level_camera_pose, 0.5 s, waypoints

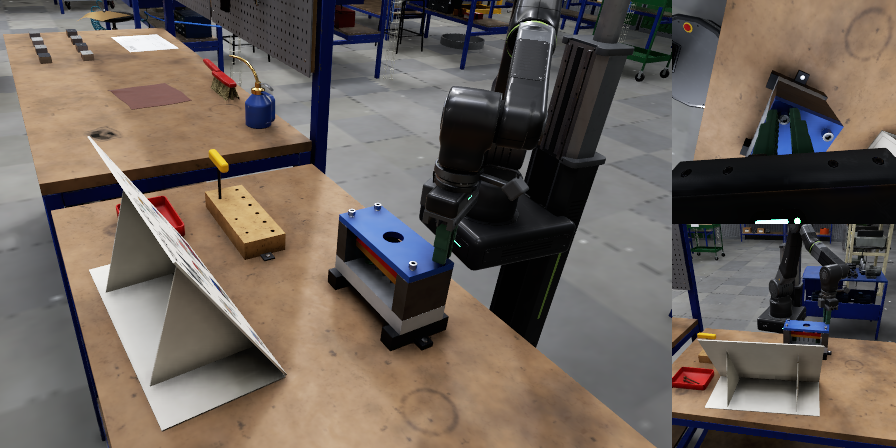R 198 460 706, 0 100 0, -52 0 -86, 12. Base. Camera 624, 3 51 86, 100 -6 0
R550615426500600500448500414012 B500500500

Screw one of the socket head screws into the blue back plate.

R550615427500600500402500518008
